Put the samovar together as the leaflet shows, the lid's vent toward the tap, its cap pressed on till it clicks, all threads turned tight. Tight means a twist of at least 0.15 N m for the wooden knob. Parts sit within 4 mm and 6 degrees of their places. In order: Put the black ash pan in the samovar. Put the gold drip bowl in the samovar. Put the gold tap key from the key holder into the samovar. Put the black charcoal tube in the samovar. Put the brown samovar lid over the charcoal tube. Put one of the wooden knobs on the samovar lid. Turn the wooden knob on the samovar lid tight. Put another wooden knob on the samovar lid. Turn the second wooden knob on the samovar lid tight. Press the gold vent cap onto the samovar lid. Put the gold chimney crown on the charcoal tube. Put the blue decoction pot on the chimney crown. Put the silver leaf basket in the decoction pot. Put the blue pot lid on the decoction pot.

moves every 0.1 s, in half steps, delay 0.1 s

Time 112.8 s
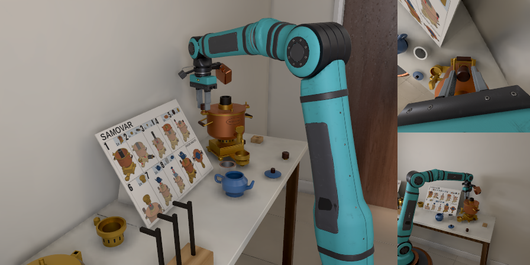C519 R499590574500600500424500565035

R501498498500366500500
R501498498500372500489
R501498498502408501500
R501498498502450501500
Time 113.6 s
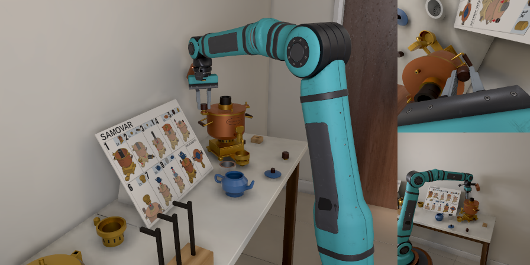C519 R499590574500600500400500496027

R501498496500618500500
R501498498500630500500
R501498498500634500500
R501496498500634500500
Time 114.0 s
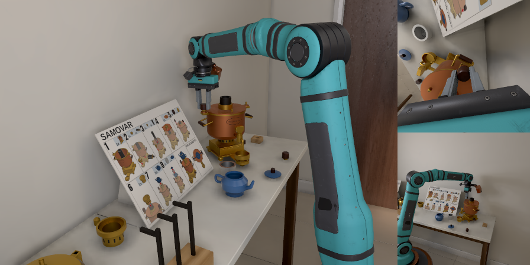C519 R499590574500600500421500561027

R499496498500634500500
R499496498500634500500
R499496498500634500500
R499496498500636500500
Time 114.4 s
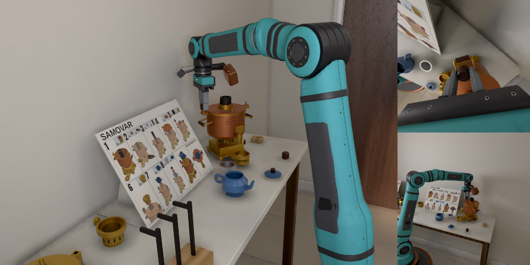C519 R499590574500600500485500599027

R501496498500636500500
R501496498500628500510
R501496498500592500508
R501496498500550500500
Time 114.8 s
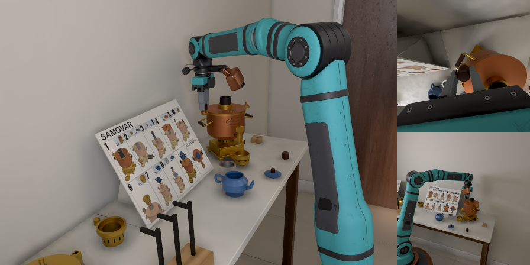C519 R499590574500600500554500584035

hold
R499498498500496500500
R499498498500458500500
R499498498500416500500
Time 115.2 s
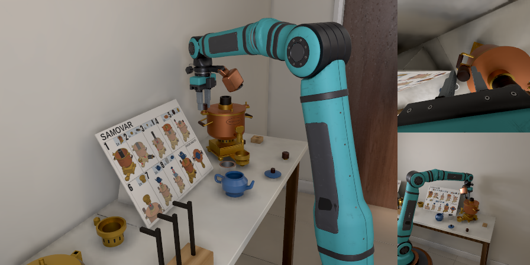C519 R499590574500600500551500586035

R501496496500382500500
R501496496502368501500
R501496496502364501500
R501498498502364501500
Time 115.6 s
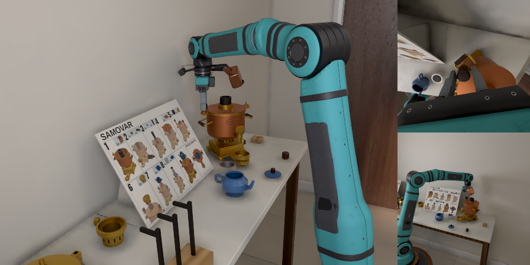C519 R499590574500600500481500598035

R501498498502366501500
R501498498500366500500
R501496496502366501500
R501496496502366501500
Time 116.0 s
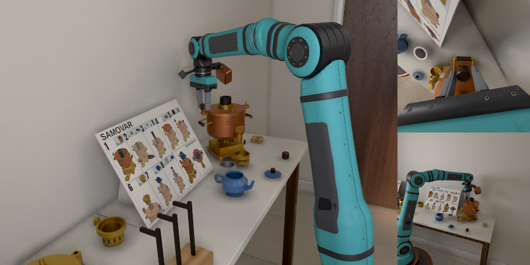C519 R499590574500600500418500557035

R501496496502366501500
R501496498500372500500
R499498498500408500500
R499498498500448500500
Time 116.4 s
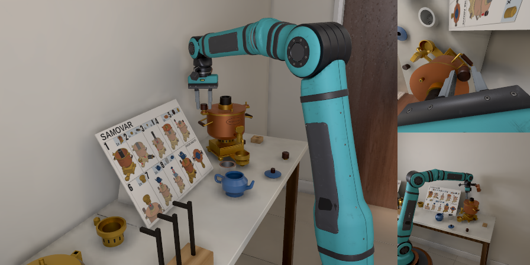C519 R499590574500600500400500499035

hold
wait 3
R501496498500500500489
hold
hold
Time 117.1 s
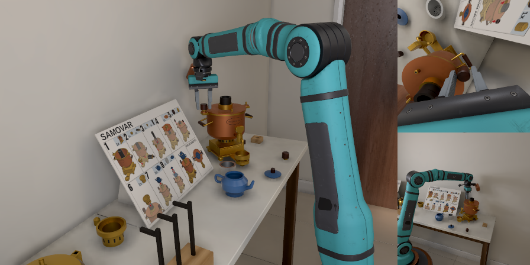C519 R499590574500600500400500491035

R501498498
hold
hold
hold
hold
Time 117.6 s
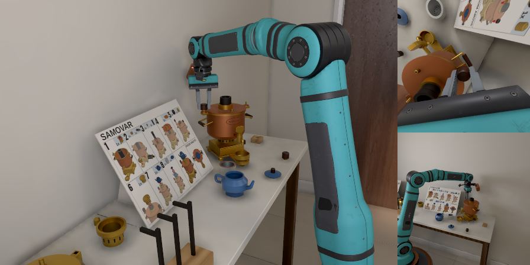C519 R499590574500600500400500491027

R501498498500524500500
R501498498500564500496
R501498498500604500500
R501498498500626500500
R501498498500632500500
